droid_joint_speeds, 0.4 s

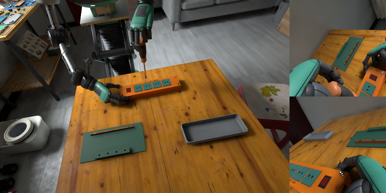R joints 15 13 -27 86 69 -42 4, 468 48 704, -20 81 -55, 97 24 0, 68, tips 15 6 124, 24 90 125, 7 88 125, -10 43 56, -22 42 51. L joints 148 65 -147 136 65 -41 50, 433 165 919, 2 1 -100, -88 47 -2, 24, tips 14 -27 124, 23 -65 125, 6 -67 126, -10 -43 56, -21 -38 54. Torso joints 218. Base. Camera 961 143 1237, -64 0 -77, 13 99 -10

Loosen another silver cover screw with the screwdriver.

[0.00, 0.00, 0.00, 0.01, -0.01, 0.00, 0.01, 0.44, 0.000, 0.000, 0.000, 0.000, 0.000, 0.000, 0.000, 0.000, 0.000, 0.000, 0.000, 0.000, 0.000, 0.000, 0.000, -0.45, 0.43, 0.49, -0.43, 1.54, -0.12, -2.71, 0.90, 0.000, 0.000, 0.000, 0.000, 0.000, 0.000, 0.000, 0.000, 0.000, 0.000, 0.000, 0.000, 0.000, 0.000, 0.000, -0.001, 0.000, 0.000, 0.000]
